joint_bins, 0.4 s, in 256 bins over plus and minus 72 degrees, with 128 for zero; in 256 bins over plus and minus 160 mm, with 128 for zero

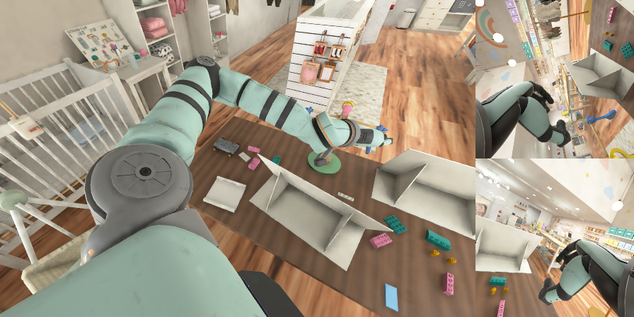R joints 10 55 -23 117 9 -50 101, 510 -297 280, 58 27 -77, 80 -34 49, 23, tips 14 15 91, 13 64 91, 5 36 62. L joints 75 66 -82 115 17 -51 49, 577 168 389, 81 26 -53, -43 88 -22, 23, tips 13 -14 91, 14 -64 91, 6 -36 63. Torso joints 339. Base. Head 52 46. Camera 63 63 748, 40 55 -74, 79 -61 -3

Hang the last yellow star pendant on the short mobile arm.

done
